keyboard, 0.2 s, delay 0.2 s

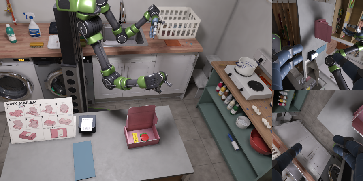R 260 939 1011, 28 87 41, -49 50 -71, 62, tips 0 -40 145, 12 39 147, -12 39 147. L 213 832 1460, -3 67 -74, 9 -74 -67, 60, tips 0 40 146, 12 -38 147, -12 -38 147. Base. Camera 1354, 7 70 71, 100 -9 0

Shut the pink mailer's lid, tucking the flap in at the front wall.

L> x1 B 12 12 -3.1
